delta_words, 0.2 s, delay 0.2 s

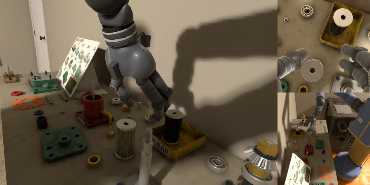R 21 172 376, 28 89 35, 80 -1 -60, 62, tips 0 -43 177, 15 42 178, -15 42 178. Base. Camera 1163, 2 34 94, 100 -7 0

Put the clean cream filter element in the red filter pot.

R left 38 down 9 near 16 tipnear 3 ccw 2 tipleft 2 open 1t500500500i500500500m500500500 B500500500
